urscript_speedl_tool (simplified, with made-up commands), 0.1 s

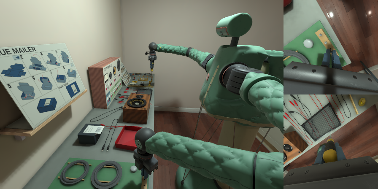R 116 305 1482, 0 100 -1, 46 1 89, 29. L 19 583 421, 0 100 0, 64 0 -77, 7. Base. Camera 1443, 0 40 92, 100 -1 0

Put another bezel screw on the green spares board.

right: speedl(in_tool([0.000, 0.000, 0.000, 0.00, 0.00, 0.00]), a=5)
right: rq_move(211)
left: speedl(in_tool([-0.002, 0.001, 0.018, 0.00, 0.00, 0.00]), a=5)
left: rq_move(254)
set_base([0.000, 0.000, 0.00])
